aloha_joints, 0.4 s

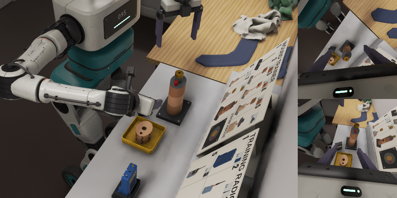R joints -54 113 58 92 153 -82 100, 421 -229 226, -13 76 -64, 99 16 0, 80. L joints 123 17 -85 91 -57 103 -134, 371 30 290, 0 0 -100, 56 83 0, 128. Torso joints 329. Base. Camera 855 -932 1071, -36 60 -72, 83 56 5
[2.151, 0.293, -1.483, 1.588, -0.996, 1.796, -2.343, 1.00, -0.935, 1.980, 1.019, 1.609, 2.670, -1.426, 1.744, 0.63, 0.329, 0.000, 0.000, 0.000]

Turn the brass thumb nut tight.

done
